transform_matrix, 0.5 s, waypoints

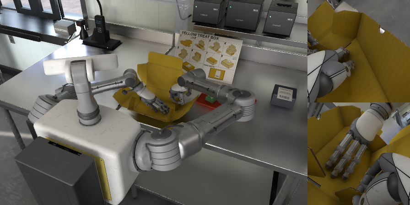R 689 -61 53, 14 -6 -99, 9 100 -5, 0, tips 18 42 122, 20 57 124, 7 48 67, -11 46 60. L 627 90 -12, 7 0 -100, -3 100 0, 39, tips 30 -105 101, 29 -155 104, 6 -166 110, -19 -157 105. Base. Camera -410 -446 973, 70 34 -62, 43 -90 -1
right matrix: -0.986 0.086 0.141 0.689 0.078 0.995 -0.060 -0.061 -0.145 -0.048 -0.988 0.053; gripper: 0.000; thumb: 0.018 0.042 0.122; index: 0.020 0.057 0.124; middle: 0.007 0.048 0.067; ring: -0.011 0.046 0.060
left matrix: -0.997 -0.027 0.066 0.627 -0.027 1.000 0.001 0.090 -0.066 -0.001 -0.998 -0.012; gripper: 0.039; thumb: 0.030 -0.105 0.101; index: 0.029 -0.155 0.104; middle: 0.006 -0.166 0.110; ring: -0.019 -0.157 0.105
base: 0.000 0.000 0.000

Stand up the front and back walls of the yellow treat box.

right matrix: -0.985 0.018 0.170 0.683 0.009 0.999 -0.053 -0.064 -0.171 -0.051 -0.984 0.037; thumb: 0.020 0.062 0.113; index: 0.024 0.036 0.111; middle: 0.007 0.048 0.068; ring: -0.011 0.045 0.060
left matrix: -0.998 -0.036 0.049 0.627 -0.033 0.997 0.071 0.094 -0.051 0.069 -0.996 -0.019; gripper: 0.024; middle: 0.001 -0.145 0.129
